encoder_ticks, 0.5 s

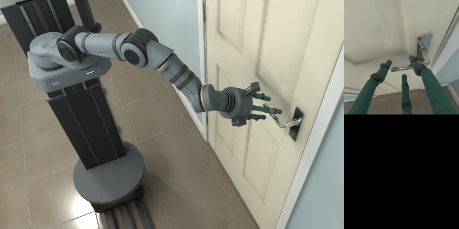R joints -40 2 69 61 67 48 25, 557 642 272, -1 82 -57, 86 29 41, 61. Torso joints 873. Camera 1161 138 1128, -64 17 -75, 36 93 -10
1595,2067,2827,2743,2808,2597,2332,61,873

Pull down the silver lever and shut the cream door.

1641,2091,2653,2976,2814,2648,2223,90,873
